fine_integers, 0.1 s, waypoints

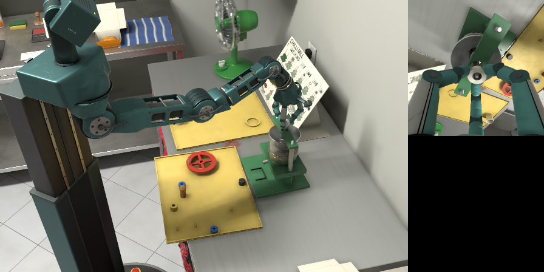R 488 513 260, 1 -2 -100, -80 -60 0, 25, tips 0 -20 152, 20 11 152, -17 10 152. Base. Camera 889 -826 1356, -37 67 -64, 89 45 -4
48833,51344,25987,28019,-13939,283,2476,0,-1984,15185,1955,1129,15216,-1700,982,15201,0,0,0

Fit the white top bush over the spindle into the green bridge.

48855,51383,25710,28038,-13947,286,1057,0,-991,14763,511,361,14565,-410,287,14595,-2,0,4
